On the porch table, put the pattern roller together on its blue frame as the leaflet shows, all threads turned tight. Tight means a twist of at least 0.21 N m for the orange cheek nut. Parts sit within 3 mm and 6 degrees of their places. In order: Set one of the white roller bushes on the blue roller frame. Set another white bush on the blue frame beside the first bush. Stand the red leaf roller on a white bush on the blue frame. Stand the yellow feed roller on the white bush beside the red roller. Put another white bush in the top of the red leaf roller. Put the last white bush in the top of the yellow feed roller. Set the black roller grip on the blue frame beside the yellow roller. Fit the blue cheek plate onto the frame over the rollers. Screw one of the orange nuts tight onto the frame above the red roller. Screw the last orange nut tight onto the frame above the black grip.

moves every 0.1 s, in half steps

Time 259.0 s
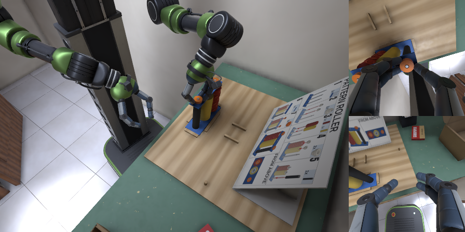C551 R470627353547570447426500433037t500472646i512527647m488527646e354567406 L516624371500600501417500444026t500524644i512481646m488481646e486582452

L498498500500382500500
L500498500498378500500t500499500
L500498500498376498500t500498500i500497500m500497500
L502498500498376498500
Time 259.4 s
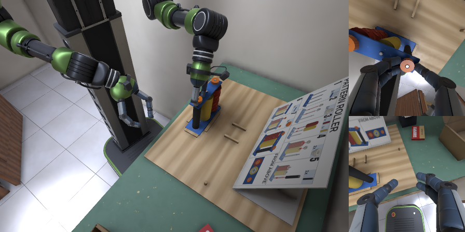C551 R470627353547570447426500433037t500472646i512527647m488527646e354567406 L516624371499600502476501403027t500524644i512479646m488480646e481582461

L502498500498384498500t500503501i500503501m500502500
L500498500496420499500t500496499i500505499m500506498
L500498500t500485495i500513496m500514496
Lt500474489i500519492m500520492
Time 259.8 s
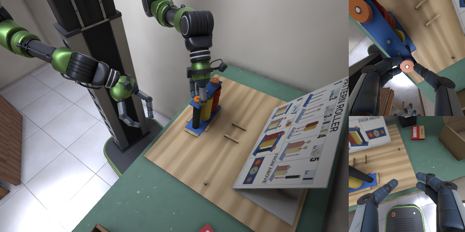C551 R470627353547570447426500433037t500472646i512527647m488527646e354567406 L516624371499600500519500402021t500522644i512483645m488483645e479582467

L500498500500504498500t500473488i500520492m500521492
L500498502500540498500
L498498502500580500500t500476489
L500498502500608500500t500477490
